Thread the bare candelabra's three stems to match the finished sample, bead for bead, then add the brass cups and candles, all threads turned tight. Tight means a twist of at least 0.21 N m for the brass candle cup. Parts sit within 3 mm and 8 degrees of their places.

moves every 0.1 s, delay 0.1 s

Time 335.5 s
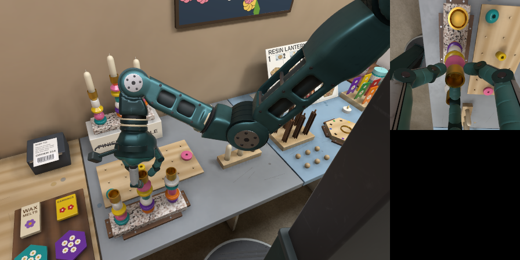C543 R469634345501600501504499600028t500479652i519511652m480512653e532593351

R501500501500509501500t500501500i499500500m501499500
R501500501500521500500t500505498i494496497m507496497
R500501501500540500500t500509496i488493494m512493494
R500501500501554500500t500513494i485491492m515491492
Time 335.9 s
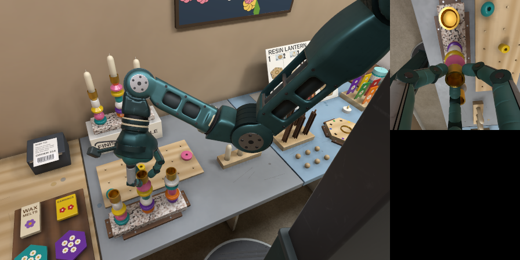C543 R469634346501600501536499593025t500479653i518510652m481511652e537596350

R500500500501558500500
R500500500500558500500
R501500500500559501500t500511495
R500499500500546501500
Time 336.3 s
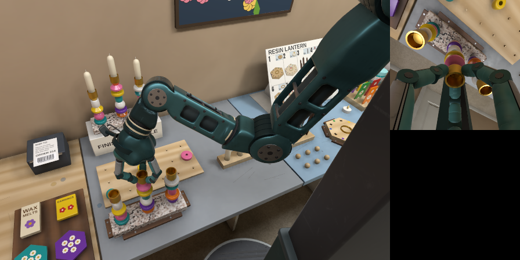C543 R469634346502600500594498535024t500480652i517510652m481511652e546599346

R500499499500523501500
hold
hold
R500500499500499500500t500509496i489494495m510494495
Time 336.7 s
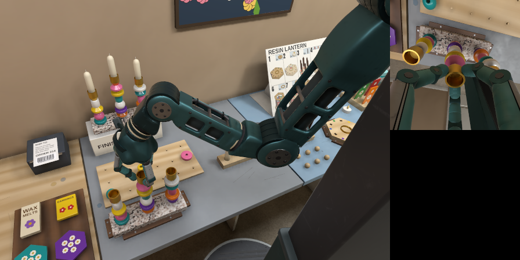C543 R469634346501600500599499515024t500480652i517510652m481511652e548600345

R500500499500497500500t500503499i496498499m504498499
R500499500500493500500t500499500i501500500m499500500
R500500500500486500500t500499500m499501500
R500500500500469499500t500498500i501501500m498501500
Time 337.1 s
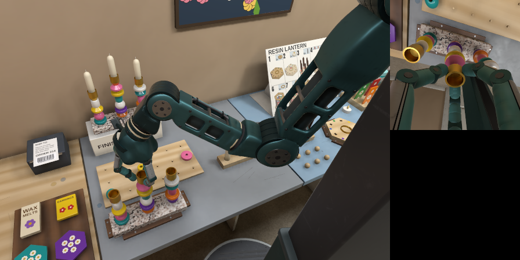C543 R469634346501600500595499530028t500478652i519511652m480512652e547600345

R500500500500452499500
R500500500500443500500
R500501500500442500500i501500499m500500499
R499500500499441500500
